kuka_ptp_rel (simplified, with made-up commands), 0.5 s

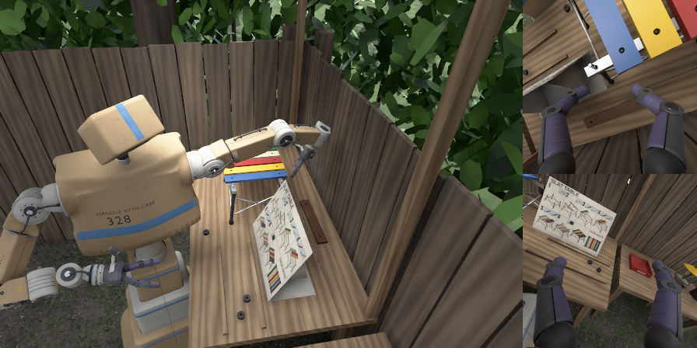R joints 20 38 -38 140 -42 -16 125, 274 2 292, 23 95 -22, 91 -13 39, 126, tips 0 -74 146, 0 74 147. L joints -8 106 -89 40 -46 93 0, -52 701 252, -11 -45 -89, -76 61 -22, 64, tips 0 41 146, 0 -40 146. Torso joints 507. Base. Camera 980 22 1151, -72 35 -60, 44 90 1

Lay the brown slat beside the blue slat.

R: PTP_REL {A1 -0.24, A2 -0.03, A3 0.00, A4 -0.16, A5 0.08, A6 0.08, A7 -0.34}
L: PTP_REL {A1 44.97, A2 2.65, A3 0.99, A4 11.25, A5 -19.20, A6 -45.67, A7 -17.73}
L: GRIP(64.5)
SET_torso({t1 1.1})
